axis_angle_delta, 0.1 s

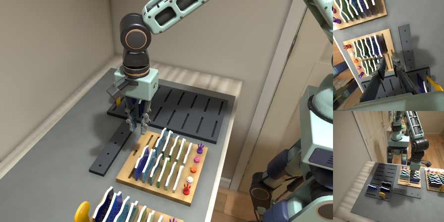R 549 215 161, 1 0 -100, 100 1 1, 22. Base. Camera 308 710 688, 23 -72 -65, -94 -34 4

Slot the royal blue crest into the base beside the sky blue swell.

position: 2.0 -5.2 0.3; rotation: -0.38 0.83 -0.41 0.3
